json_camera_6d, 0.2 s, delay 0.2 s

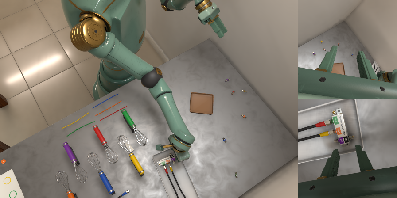R 121 241 1281, -4 42 91, -36 -85 38, 36. L 308 -279 1205, 60 78 18, -44 52 -74, 44. Base. Camera 1337, 0 -40 -92
{"right": {"position": [0.121, 0.241, 1.281], "rotation": [-0.930, 0.314, -0.191, -0.365, -0.852, 0.377], "gripper": 0.036}, "left": {"position": [0.308, -0.279, 1.205], "rotation": [0.665, -0.365, -0.652, -0.439, 0.516, -0.736], "gripper": 0.044}, "base": [0.000, 0.000, 0.000]}

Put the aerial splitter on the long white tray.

{"right": {"position": [0.099, 0.198, 1.235], "rotation": [-0.930, 0.314, -0.191, -0.365, -0.855, 0.370], "gripper": 0.036}, "left": {"position": [0.308, -0.280, 1.205], "rotation": [0.665, -0.365, -0.652, -0.439, 0.515, -0.736], "gripper": 0.044}, "base": [0.000, 0.000, 0.001]}
